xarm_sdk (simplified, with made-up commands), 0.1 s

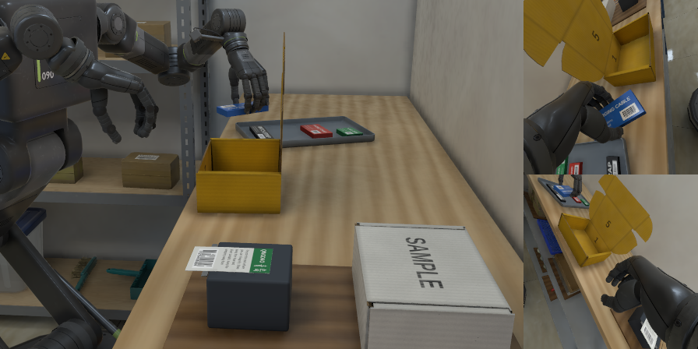R 413 -229 1023, 10 14 -99, 55 82 17, 25, tips 15 27 125, 21 67 125, 4 67 125, -13 67 121, -27 69 109. L 364 329 952, 0 1 -100, -81 59 1, 50, tips 16 -13 124, 21 -77 125, 4 -78 125, -13 -77 121, -27 -90 109. Base. Camera 1046 -1102 1302, -38 87 -32, 91 40 1
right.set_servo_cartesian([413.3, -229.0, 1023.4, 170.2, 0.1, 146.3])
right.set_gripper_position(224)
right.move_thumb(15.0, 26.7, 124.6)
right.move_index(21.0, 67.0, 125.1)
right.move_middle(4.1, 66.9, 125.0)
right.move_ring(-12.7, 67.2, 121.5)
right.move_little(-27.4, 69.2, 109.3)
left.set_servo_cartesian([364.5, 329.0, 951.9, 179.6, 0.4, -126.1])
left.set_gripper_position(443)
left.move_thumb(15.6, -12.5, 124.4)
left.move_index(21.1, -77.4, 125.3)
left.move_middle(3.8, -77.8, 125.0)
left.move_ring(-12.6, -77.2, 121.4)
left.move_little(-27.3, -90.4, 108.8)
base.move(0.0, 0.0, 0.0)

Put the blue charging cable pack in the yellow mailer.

right.set_servo_cartesian([413.5, -229.1, 1023.3, 170.2, 0.1, 146.3])
right.set_gripper_position(225)
right.move_thumb(15.1, 26.6, 123.9)
right.move_index(20.9, 67.1, 125.1)
right.move_middle(4.1, 67.1, 125.1)
right.move_ring(-12.8, 67.8, 121.5)
right.move_little(-27.4, 69.0, 109.2)
left.set_servo_cartesian([384.0, 260.2, 952.3, 180.0, 0.0, -137.1])
left.set_gripper_position(312)
left.move_thumb(15.6, -24.7, 123.4)
left.move_index(21.0, -70.5, 124.5)
left.move_middle(3.9, -75.0, 124.6)
left.move_ring(-12.3, -74.9, 121.0)
left.move_little(-27.3, -90.5, 108.9)
base.move(-0.1, -0.2, 0.0)
